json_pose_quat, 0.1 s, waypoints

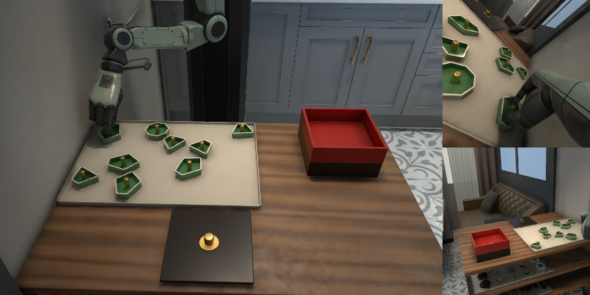R 463 -245 44, 7 -17 -98, 100 5 7, 9, tips 19 36 148, 21 76 150, 8 53 90, -13 48 80. Camera 1348 238 707, -78 -12 -62, -15 99 0
{"arm": {"position": [0.463, -0.245, 0.044], "rotation": [0.086, 0.688, 0.720, -0.037], "gripper": 0.009, "thumb": [0.019, 0.036, 0.148], "index": [0.021, 0.076, 0.150], "middle": [0.008, 0.053, 0.090], "ring": [-0.013, 0.048, 0.080]}}

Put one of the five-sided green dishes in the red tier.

{"arm": {"position": [0.463, -0.246, 0.043], "rotation": [0.087, 0.688, 0.720, -0.036], "gripper": 0.004, "thumb": [0.019, 0.040, 0.148], "index": [0.021, 0.074, 0.150], "middle": [0.008, 0.053, 0.089]}}
